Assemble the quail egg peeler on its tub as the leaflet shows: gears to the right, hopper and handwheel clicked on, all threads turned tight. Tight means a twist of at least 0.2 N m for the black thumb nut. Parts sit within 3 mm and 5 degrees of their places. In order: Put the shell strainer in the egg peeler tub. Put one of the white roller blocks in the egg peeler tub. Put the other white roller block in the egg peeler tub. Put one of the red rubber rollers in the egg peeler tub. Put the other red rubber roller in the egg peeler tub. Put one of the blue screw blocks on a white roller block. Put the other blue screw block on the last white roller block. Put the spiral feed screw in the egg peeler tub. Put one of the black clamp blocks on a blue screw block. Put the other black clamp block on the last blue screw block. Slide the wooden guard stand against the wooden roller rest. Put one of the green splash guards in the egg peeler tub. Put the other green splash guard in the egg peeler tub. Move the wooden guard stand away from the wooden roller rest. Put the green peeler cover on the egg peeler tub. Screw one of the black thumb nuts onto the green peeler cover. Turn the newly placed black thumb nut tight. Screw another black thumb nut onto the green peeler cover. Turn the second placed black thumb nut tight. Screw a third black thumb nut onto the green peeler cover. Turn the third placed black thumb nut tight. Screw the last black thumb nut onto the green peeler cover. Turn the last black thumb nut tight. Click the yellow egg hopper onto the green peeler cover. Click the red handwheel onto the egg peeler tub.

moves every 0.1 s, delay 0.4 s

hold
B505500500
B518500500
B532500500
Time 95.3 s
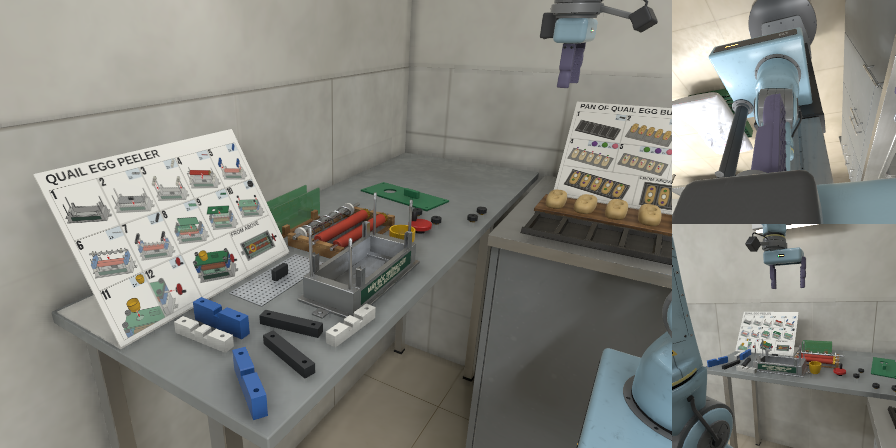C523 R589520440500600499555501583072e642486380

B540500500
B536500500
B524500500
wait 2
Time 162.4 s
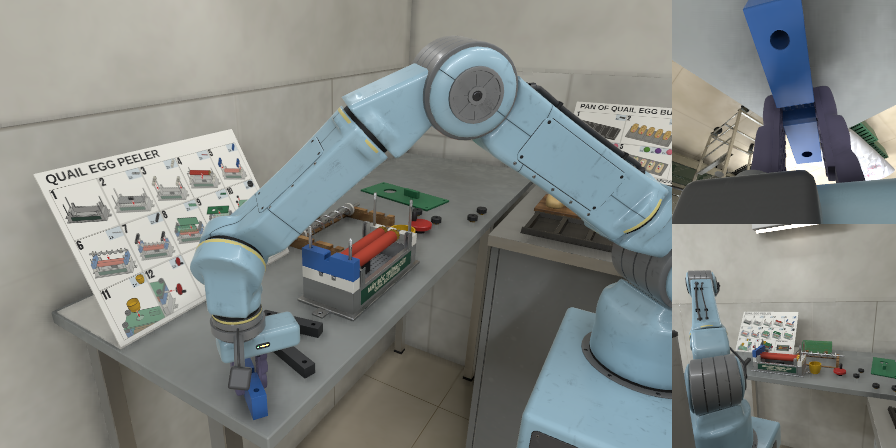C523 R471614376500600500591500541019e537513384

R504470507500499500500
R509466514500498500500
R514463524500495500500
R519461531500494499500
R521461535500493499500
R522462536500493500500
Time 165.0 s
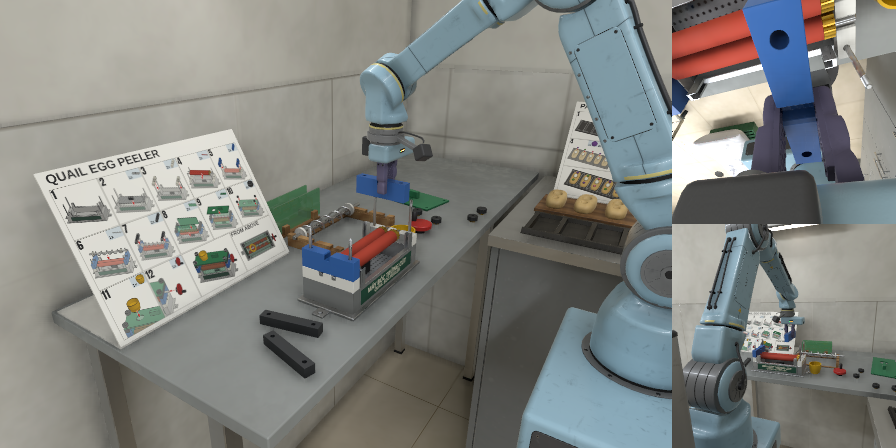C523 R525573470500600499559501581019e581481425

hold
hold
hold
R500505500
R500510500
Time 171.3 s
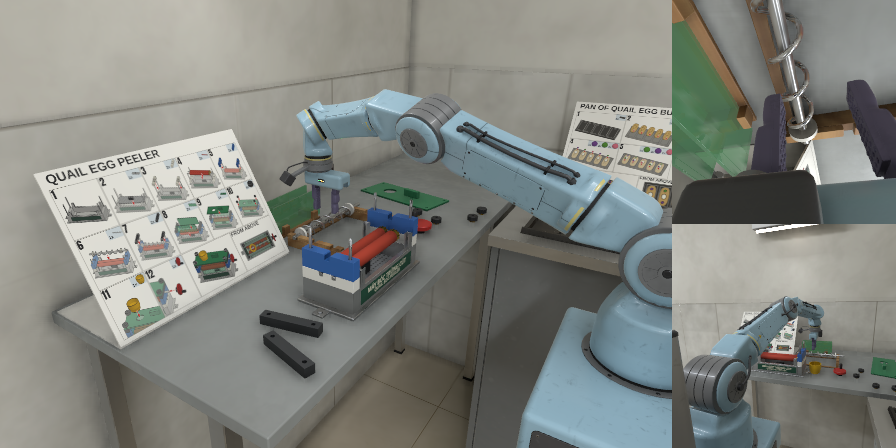C523 R490602520500600500583500443041e544541460

R501508499
R502502499
hold
R500500499
hold
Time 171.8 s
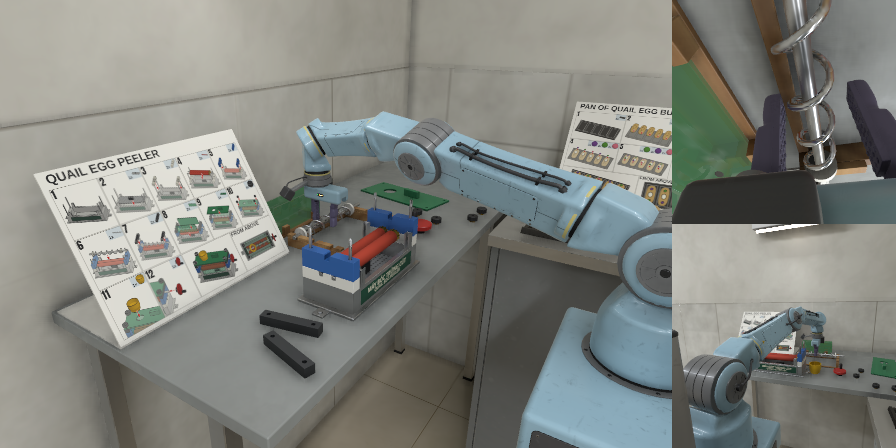C523 R489612523500600500582500443041e544551463

R500500500500500500460
hold
hold
hold
hold
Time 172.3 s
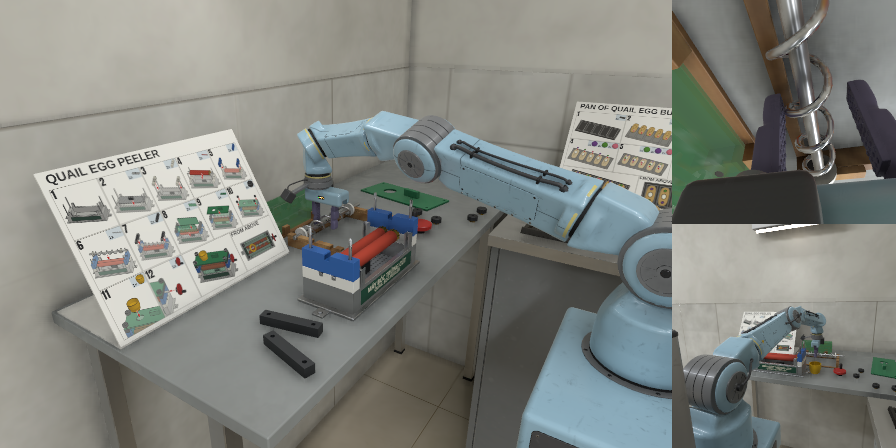C523 R489613523500600500582500443041e543550463

hold
hold
hold
R501489499
R502478496
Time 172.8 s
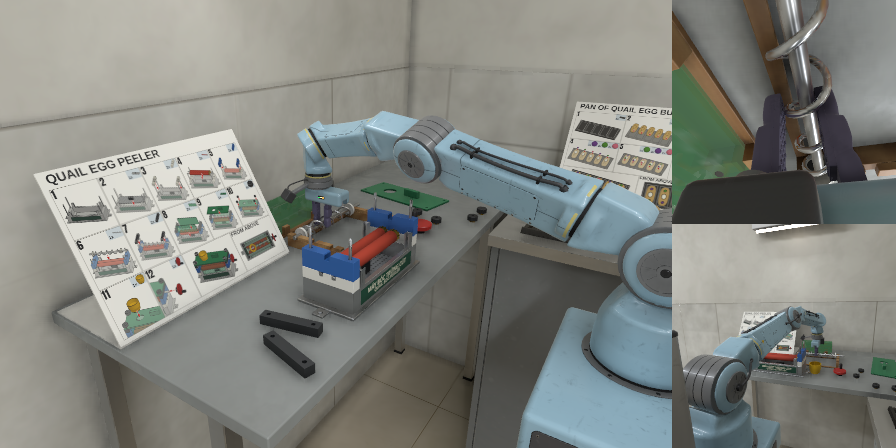C523 R490612523500600500582500443020e543550463

R504466488
R506460481
R508453474
R510452469
R512456463
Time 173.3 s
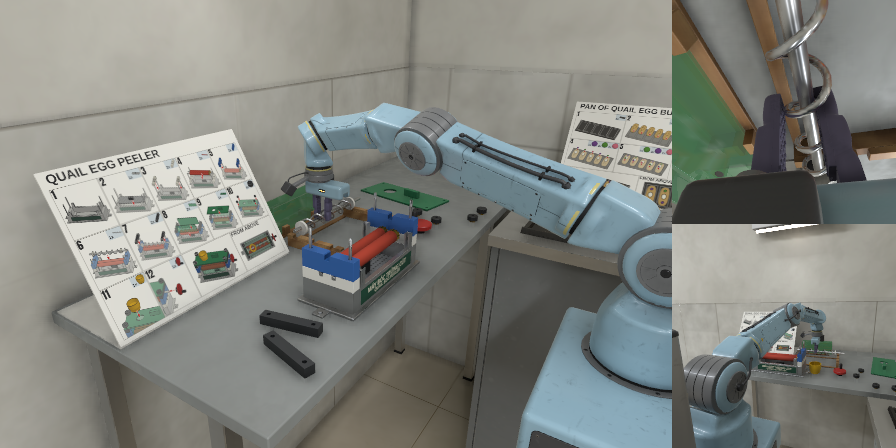C523 R490607522500600500582500443020e544546462

R513462458500499499500
R515471453
R516480449
R516489447
R517495444
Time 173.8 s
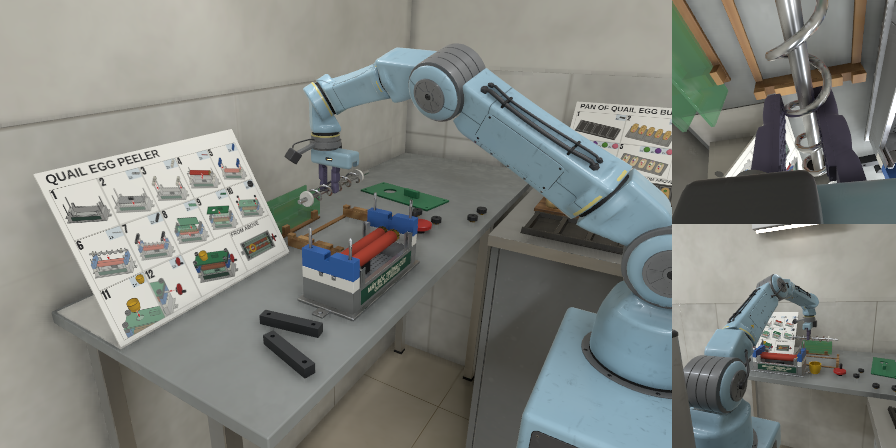C523 R495583506499600500582500443020e547519447

R517499444
R517501446
R514506455499499500500
R510511466
R506516480
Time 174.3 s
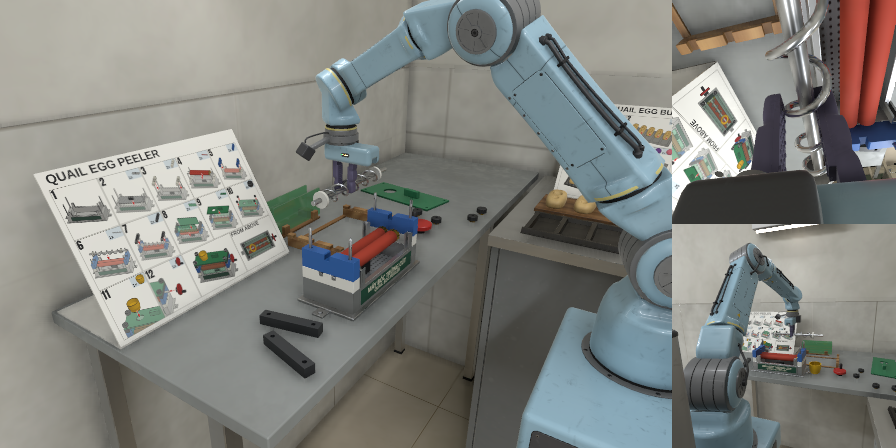C523 R504576478500600500583500444020e556496425

R502517491
R500511498
hold
hold
hold
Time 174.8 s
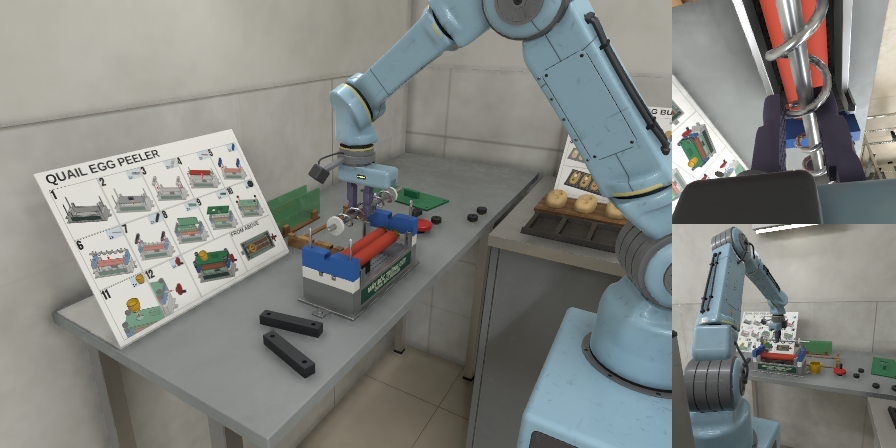C523 R510581459500600500583500445020e563488413

R500506500
R500512500
R499509500
R500502500
hold
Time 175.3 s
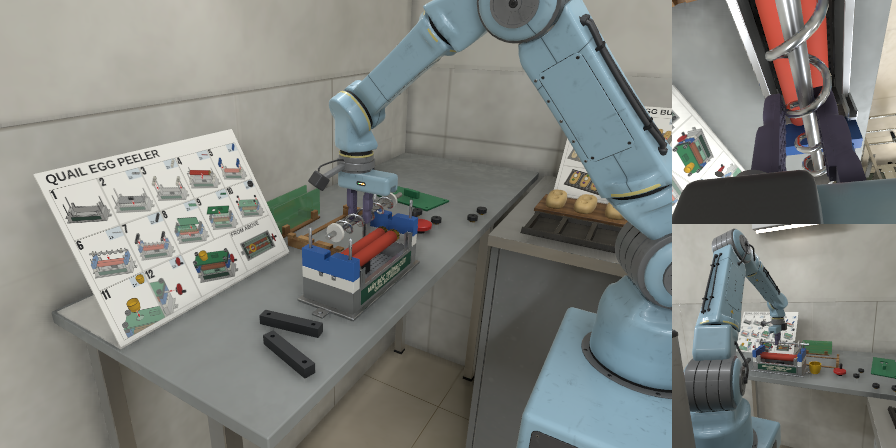C523 R510584459500600500583500445020e562489413

hold
R500500500
R500502500
R500504500
R500504500
R500504500
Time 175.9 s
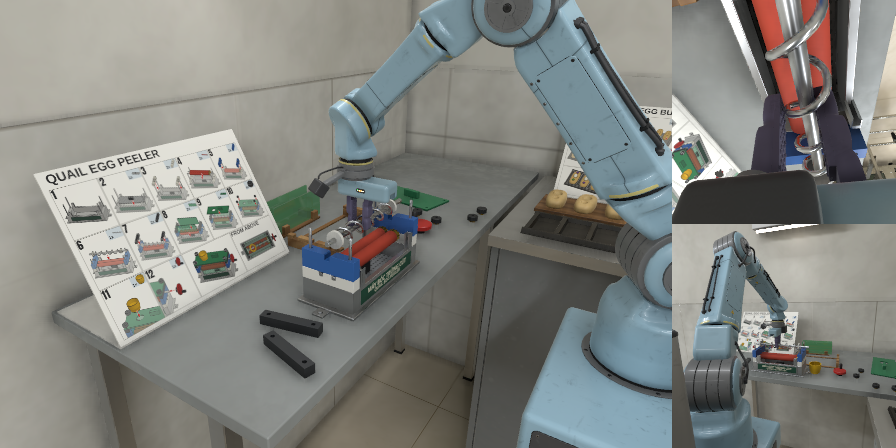C523 R510587459500600500583500445020e560490413

R500504500
R500504500
R500503500
R500504500
R500504500
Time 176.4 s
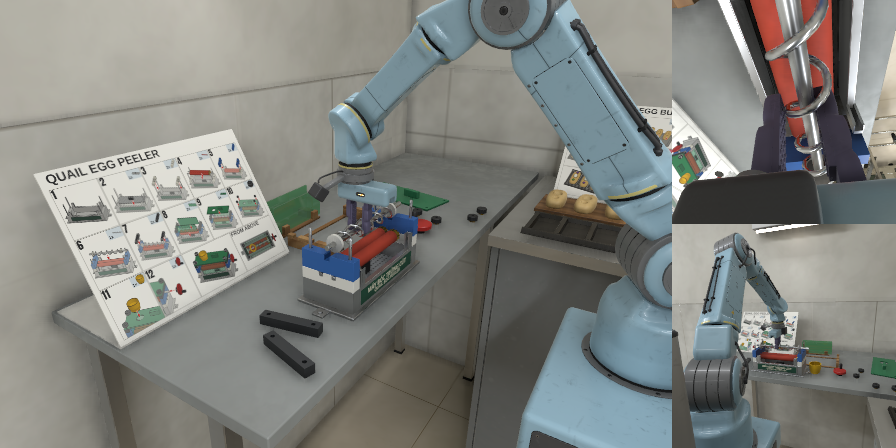C523 R510589459500600500583500445020e559491414

R501504500
R501504500
R500504500
R500504500
R500504500
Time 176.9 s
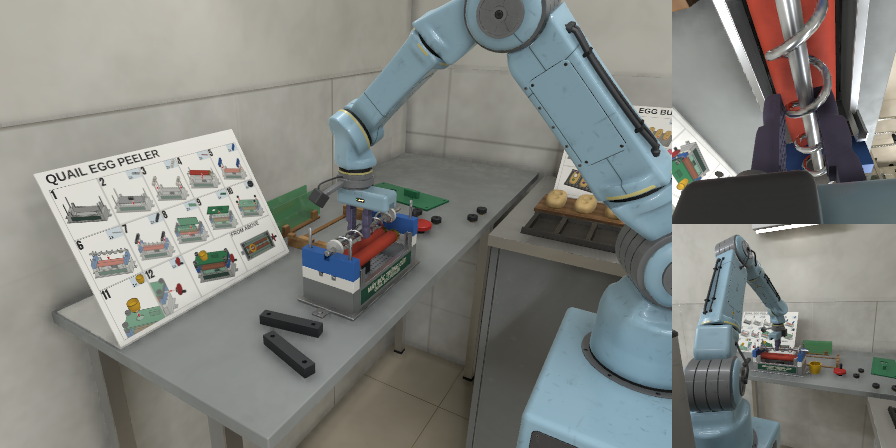C523 R510591459500600500583500445020e558492414

hold
R500499500
hold
hold
hold
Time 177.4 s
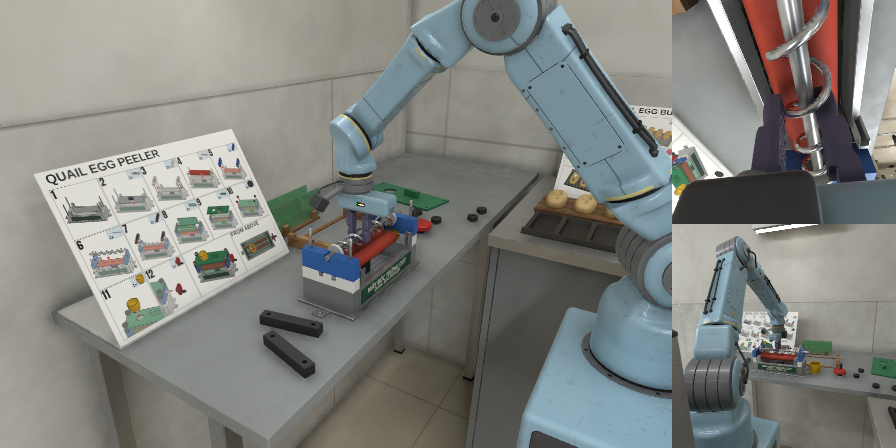C523 R510593459500600500583500445020e557492415

hold
hold
R500500500500500500519
hold
hold
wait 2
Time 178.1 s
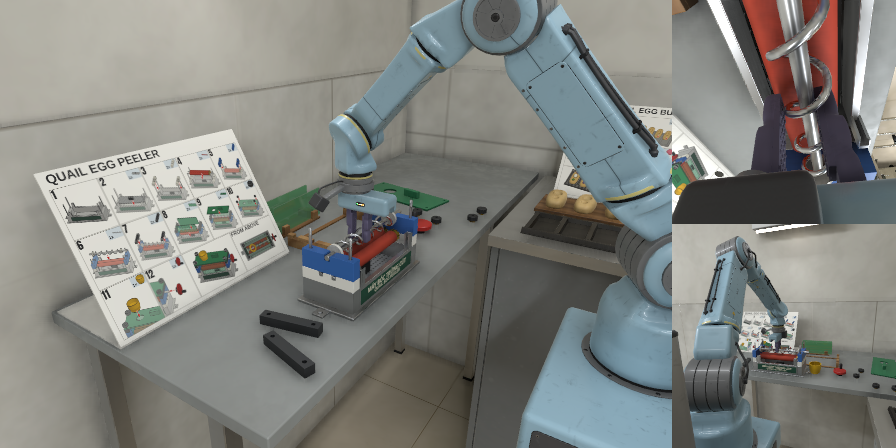C523 R510593459500600500583500445020e557492415

hold
R499493500
R498483501
R498469501500498500500
R500458500500495500500
R500452498500489500500
